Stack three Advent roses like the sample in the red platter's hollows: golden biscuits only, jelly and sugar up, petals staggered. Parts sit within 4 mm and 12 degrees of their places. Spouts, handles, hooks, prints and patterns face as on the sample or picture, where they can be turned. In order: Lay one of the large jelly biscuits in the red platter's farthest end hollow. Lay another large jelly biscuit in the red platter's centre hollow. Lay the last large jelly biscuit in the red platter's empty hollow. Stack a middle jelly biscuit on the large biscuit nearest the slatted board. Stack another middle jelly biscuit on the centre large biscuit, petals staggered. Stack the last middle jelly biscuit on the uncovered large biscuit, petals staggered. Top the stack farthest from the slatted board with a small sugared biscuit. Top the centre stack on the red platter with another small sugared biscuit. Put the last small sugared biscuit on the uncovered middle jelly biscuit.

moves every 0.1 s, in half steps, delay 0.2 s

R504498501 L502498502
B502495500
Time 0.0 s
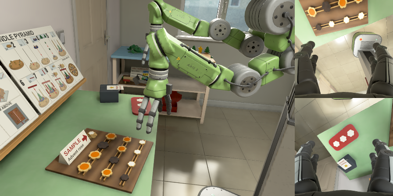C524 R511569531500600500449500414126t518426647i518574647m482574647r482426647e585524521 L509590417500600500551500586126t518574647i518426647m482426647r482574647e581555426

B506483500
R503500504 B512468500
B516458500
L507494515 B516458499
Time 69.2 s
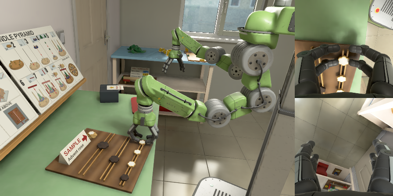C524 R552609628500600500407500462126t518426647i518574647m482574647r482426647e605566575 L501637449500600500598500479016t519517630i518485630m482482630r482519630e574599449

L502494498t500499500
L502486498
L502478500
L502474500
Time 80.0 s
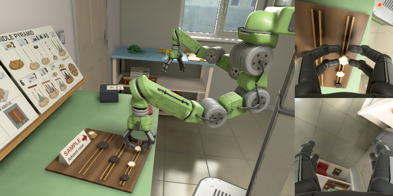C524 R552609628500600500407500462126t518426647i518574647m482574647r482426647e605566575 L496632432500600500599500485017t519518630i518486629m482482631r482519631e567597444

hold
L502500502
Le500486500
Le500486500
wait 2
L502494520500508500500
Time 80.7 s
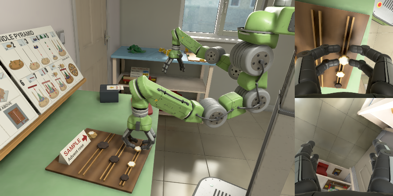C524 R552609628500600500407500462126t518426647i518574647m482574647r482426647e605566575 L496632433500600500599500485017t519518630i518486629m482482631r482519631e568596444

L503492542500516500500
L506492568500520500500
L505492586500520500500
L506494603500520500500
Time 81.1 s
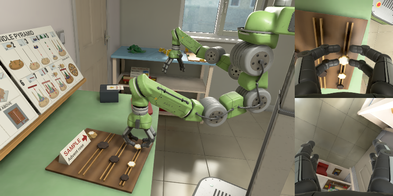C524 R552609628500600500407500462126t518426647i518574647m482574647r482426647e605566575 L496632437500600500598500480017t519518630i518486629m482482631r482519631e568596445

L506498611502520500500
L506498613502520500500
L506498613502520500500
L508500612502520500500
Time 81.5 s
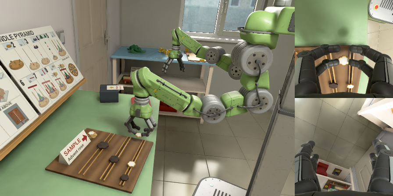C524 R552609628500600500407500462126t518426647i518574647m482574647r482426647e605566575 L497631457500600499594499466017t519518630i518486629m482482631r482519631e569596451

L508500612502520500500
L506498613500520500500
L506496613502520500500
L506498613502520500500
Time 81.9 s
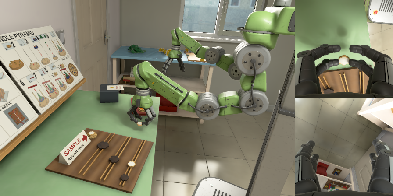C524 R552609628500600500407500462126t518426647i518574647m482574647r482426647e605566575 L498631480501600499588499452017t519518630i518486629m482482631r482519631e567596458

L506498613502520500500
L506498613502520502500
L506498611502520502500
L506498611502520500500
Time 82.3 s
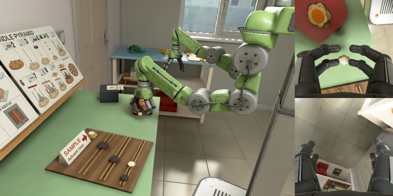C524 R552609628500600500407500462126t518426647i518574647m482574647r482426647e605566575 L499631504501600498580498440017t519518630i518486629m482482631r482519631e561595469

L506498611502520500500
L504500603502520502500
L504502591502520502500
L504508566502520500500
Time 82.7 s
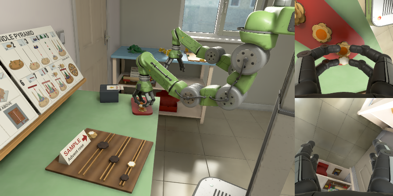C524 R552609628500600500407500462126t518426647i518574647m482574647r482426647e605566575 L501631528501600498571498429017t519518630i518486629m482482631r482519631e556593482

L503512542502520500500
L501514516
L498514502502504502500
L499512496
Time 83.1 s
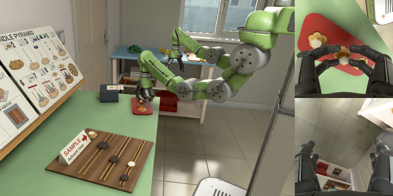C524 R552609628500600500407500462126t518426647i518574647m482574647r482426647e605566575 L501633543501600498560497420017t519518630i518486629m482482631r482519631e553591492

L499506496
hold
L500500498
L502500498
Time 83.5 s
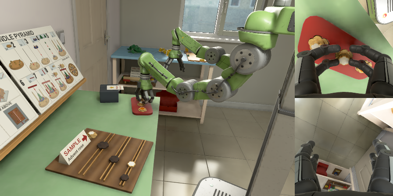C524 R553609628500600500407500462126t518426647i518574647m482574647r482426647e605566575 L501636544501600498558498419017t519518630i518486629m482482631r482519631e553593492

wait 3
L501498496
hold
L501498496
hold
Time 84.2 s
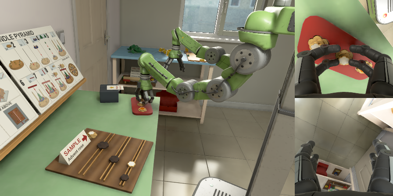C524 R552609628500600500407500462126t518426647i518574647m482574647r482426647e605566575 L501636544501600499558498419017t519518630i518486629m482482631r482519631e553593492

hold
Li500499500m500503499r500496498
L502500498t500503500i500495501m500499499r500500499
Lt500506501i500490502m500494500r500505500
L500498498t500507501i500490501m500492500r500507500
L500490498
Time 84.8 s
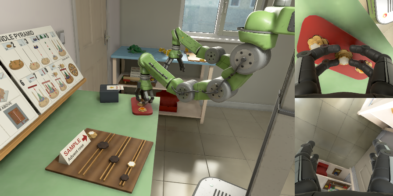C524 R552609628500600500407500462126t518426647i518574647m482574647r482426647e605566575 L501636544501600499558498419018t519519630i518485629m482482631r482519631e553593491

L501482494
L502476475500496500500
L500476453500492500500
L497482425500490500500
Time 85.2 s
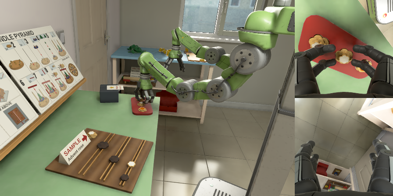C524 R552609628500600500407500462126t518426647i518574647m482574647r482426647e605566575 L501635544501600499558499419034t519525631i518475630m482475631r482525631e553592491

L495488403500490500500
L494494389500490500500
L493496381500490500500
L493500379500490498500
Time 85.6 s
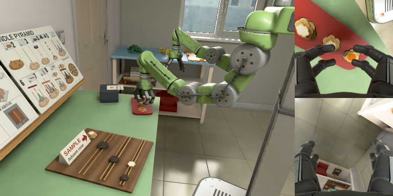C524 R553609628500600500407500462126t518426647i518574647m482574647r482426647e605566575 L500631530500600499563499423035t519526631i518475630m482474631r482526631e555594483

L493500379500490498500
L494500377498490500500
L494500377498490500500
L495500379498490498500
